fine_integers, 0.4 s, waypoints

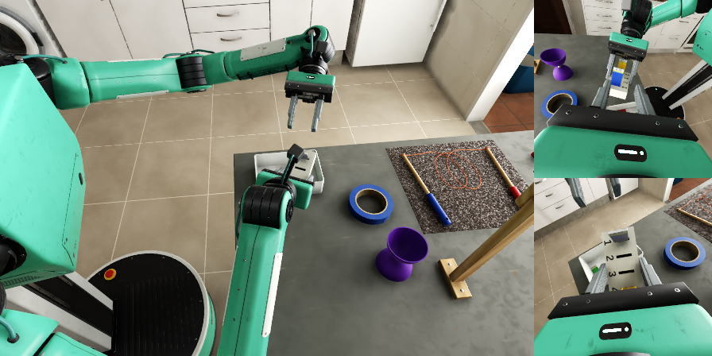R 608 -28 944, 49 67 -56, 80 -60 0, 58. L 650 55 1022, -44 -79 -43, -87 49 0, 44. Camera 440 -457 1507, 14 61 -78, 96 -26 -3
60834,-2811,94360,-21908,-10959,-11654,5777,65002,5527,102161,10485,-17954,6684,4398

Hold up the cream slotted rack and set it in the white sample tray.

61965,1790,93249,-24871,-8323,-11619,4600,66788,15627,103403,10448,-17965,6691,4398
